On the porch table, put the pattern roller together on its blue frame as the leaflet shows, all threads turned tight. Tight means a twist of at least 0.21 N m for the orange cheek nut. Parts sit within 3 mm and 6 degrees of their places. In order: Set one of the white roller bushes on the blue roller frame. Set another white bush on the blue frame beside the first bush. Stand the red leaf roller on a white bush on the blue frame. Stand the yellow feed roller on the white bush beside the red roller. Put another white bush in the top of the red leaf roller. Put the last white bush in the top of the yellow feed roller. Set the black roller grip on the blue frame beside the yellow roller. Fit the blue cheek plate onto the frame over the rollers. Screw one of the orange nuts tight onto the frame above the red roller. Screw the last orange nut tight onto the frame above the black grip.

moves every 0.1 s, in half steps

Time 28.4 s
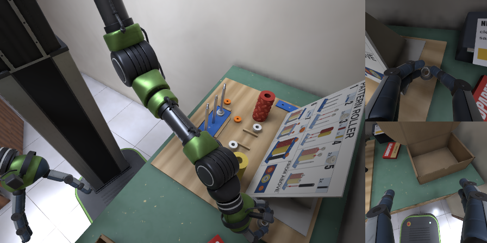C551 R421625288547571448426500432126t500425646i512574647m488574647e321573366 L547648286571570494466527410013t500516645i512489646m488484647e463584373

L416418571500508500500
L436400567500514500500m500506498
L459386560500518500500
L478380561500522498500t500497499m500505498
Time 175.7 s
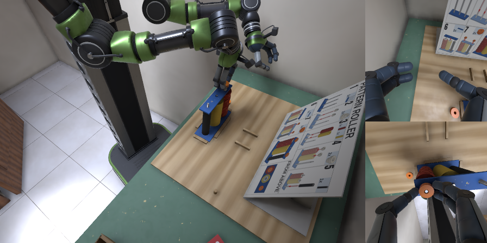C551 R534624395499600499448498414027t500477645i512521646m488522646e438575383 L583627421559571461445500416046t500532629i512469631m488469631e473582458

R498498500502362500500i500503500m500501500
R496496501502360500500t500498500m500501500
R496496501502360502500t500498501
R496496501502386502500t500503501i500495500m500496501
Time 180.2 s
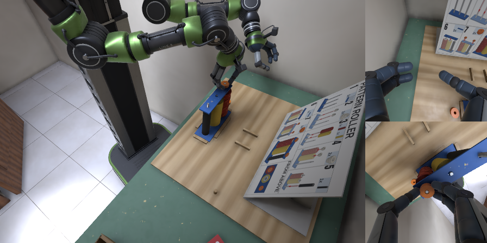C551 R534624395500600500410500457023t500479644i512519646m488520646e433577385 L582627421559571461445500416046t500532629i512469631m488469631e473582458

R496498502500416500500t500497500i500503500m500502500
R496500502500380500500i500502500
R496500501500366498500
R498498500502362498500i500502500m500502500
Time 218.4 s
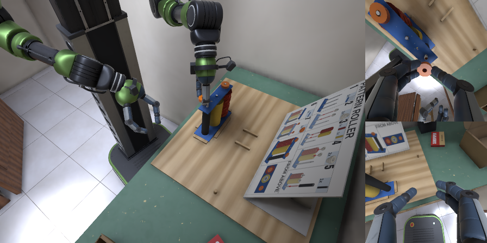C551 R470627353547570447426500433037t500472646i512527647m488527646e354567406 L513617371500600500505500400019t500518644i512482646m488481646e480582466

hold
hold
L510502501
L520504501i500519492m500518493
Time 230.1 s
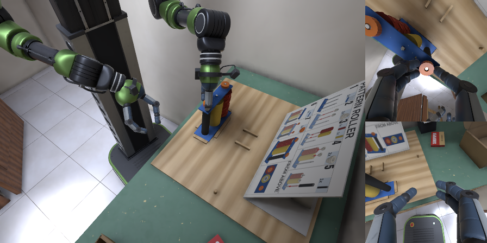C551 R469627353547570447426500433037t500472646i512527647m488527646e354567406 L516623371499600501503501400026t500523644i512479646m488481646e480582464

L502498498496440499500t500495499i500505499m500504499
L500498500498476498500t500485494i500513496m500512496
Lt500473488i500521492m500521492
L500498502500522498500t500474488i500521491m500520492
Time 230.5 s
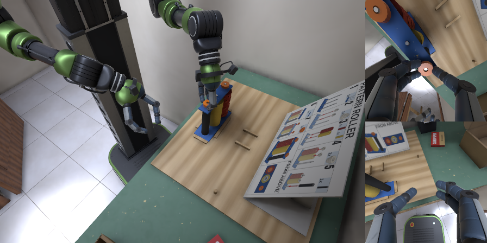C551 R470627353547570447426500433037t500472646i512527647m488527646e354567406 L516623371500600500520500402020t500520643i512482645m488484645e479582466

L498498502500562500500
L498498502500596500500t500476489i500520492
L498498502500614500500m500518493
L498498502498620500500t500477490
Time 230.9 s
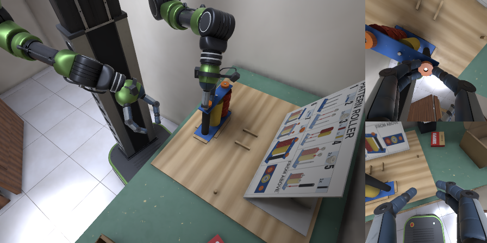C551 R470627353547570447426500433037t500472646i512527647m488527646e354567406 L516623371501600501466501406019t500520643i512483645m488484645e480582463

L498498502498622502500i500519493m500517494
L498498502498622502500t500478491
L498498502500622502500i500518493
L498498500500600502500t500489496i500510497m500509497
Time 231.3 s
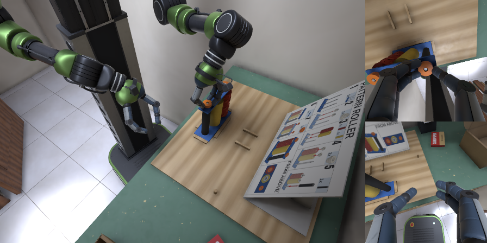C551 R470627353547570447426500433037t500472646i512527647m488527646e354567406 L516623371501600500412501452019t500520643i512482646m488484645e486582454

L498498500500562502500t500500499i500501500m500501500
L498498500500504502500t500502500i500499500m500499500
L498498500500446500500t500502500i500498500m500498500
L498498500500404500500t500501500
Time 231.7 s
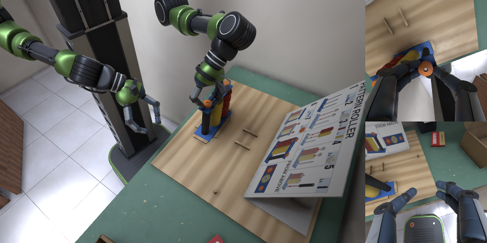C551 R470627353547570447426500433037t500472646i512527647m488527646e354567406 L516623371500600501413501451025t500522644i512480646m488481646e487582451

L498498502500386500500
L498498502498378500500i500500499m500501499
L500500502498376498500
L500500500498376498500
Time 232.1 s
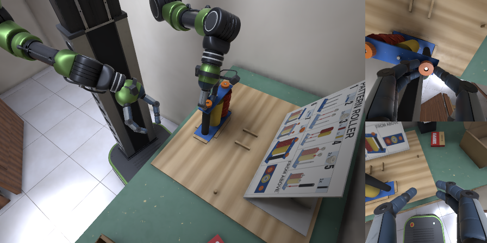C551 R470627353547570447426500433037t500472646i512527647m488527646e354567406 L516623371500600502467501406025t500523644i512480645m488481645e482582460

L500498500498376498500
L502498500496400499500t500504502i500502502m500501502
L502496498496440499500
L500498500t500502501i500498501m500498501
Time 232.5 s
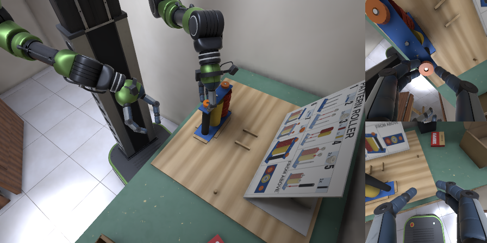C551 R469627353547570447426500433037t500472646i512527647m488527646e354567406 L516623371499600500519500402028t500526645i512480647m488481647e479582466

Lt500488497i500507497m500507497
Lt500477491i500516493m500516493
Lt500471487i500523491m500522491
Lt500475488i500521491m500519492
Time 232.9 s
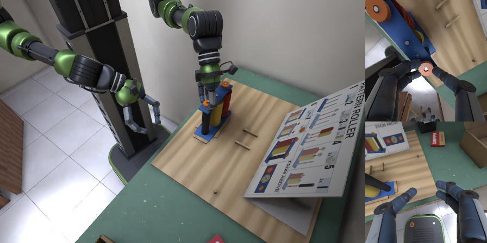C551 R470627353547570447426500433037t500472646i512527647m488527646e354567406 L516623371500600500520500402019t500520643i512482646m488485645e479582467

Lt500477490i500520492m500518493
Lm500517493
Lt500478491m500516494
Lt500479491i500519493
L502496502
hold
Lt500480492i500518493m500515494
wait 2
L500498502500540500500t500481492
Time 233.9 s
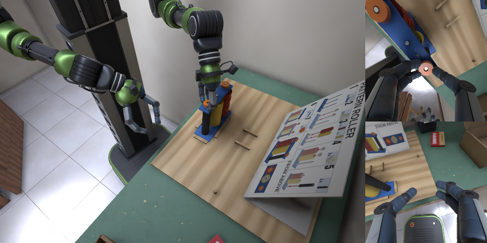C551 R470627353547570447426500433037t500472646i512527647m488527646e354567406 L516623371500600500520500402020t500520643i512482646m488485645e479582466

L499498504500580500500i500517493
L498498502500610500500
L498498502498620500500
L500498502498622500500
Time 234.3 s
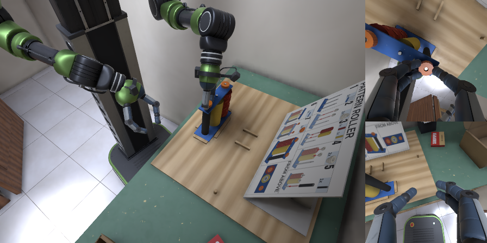C551 R470627353547570447426500433037t500472646i512527647m488527646e354567406 L516623371500600501467501406020t500520643i512482646m488485645e481582462

L500498502498624502500
L498498502498624502500
L498496502500616502500t500485495i500513495m500511496
L498496502500582502500t500495499i500505499m500504499
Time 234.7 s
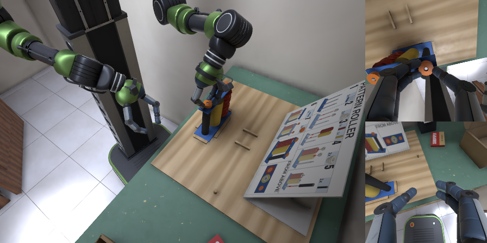C551 R470627353547570447426500433037t500472646i512527647m488527646e354567406 L516623372501600500413501451020t500520643i512482646m488485645e486582453

L498496500500538502500t500501500i500499500m500499500
L498498500500476502500t500502500i500498500m500498500
L498498500500426500500t500502500i500498500m500498500
L498498502500394500500
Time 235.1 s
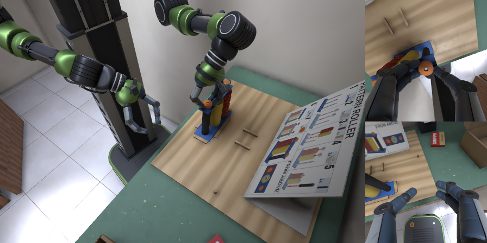C551 R470627353547570447426500433037t500472646i512527647m488527646e354567406 L516623371500600500413500450025t500523644i512480646m488482646e487582452

L498500502500382500500
L498500502498378500500
L500500500498378500500
L500498500498378498500t500500499
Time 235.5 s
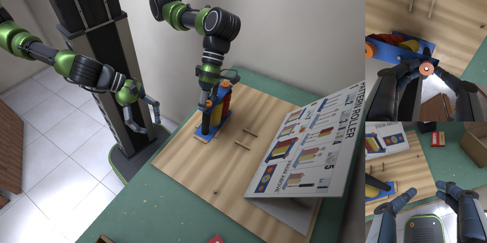C551 R470627353547570447426500433037t500472646i512527647m488527646e354567406 L516623371500600501467501405026t500524644i512479646m488482646e481582462

L500498500498386498500t500503501i500503500m500501500
L500498500498420498500t500495499i500505499m500505499
Lt500483495i500514496m500513496
Lt500472488i500520491m500520491
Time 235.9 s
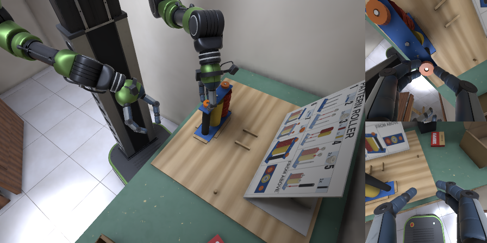C551 R469627353547570447426500433037t500472646i512527647m488527646e354567406 L516623371500600500519500402021t500522644i512483646m488484646e479582466

L500500500500506500500t500479491i500516493m500517493
L498498502500542500500t500479492i500516494m500518493
L498498502500580500500t500481493m500517494
L498498502498606500500i500515495
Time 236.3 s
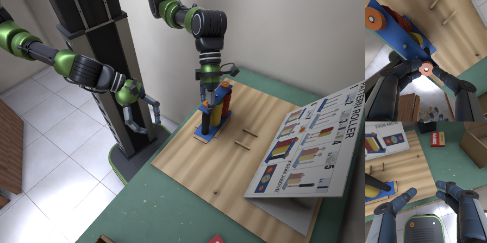C551 R470627353547570447426500433037t500472646i512527647m488527646e354567406 L516623371500600501500501400019t500521644i512484645m488485645e480582465

L498498502498616500500t500479492i500516494m500518493
L498498500498620500500m500517493
L498500500498622500500t500480492i500515494
L498498500500622502500t500481493m500516494
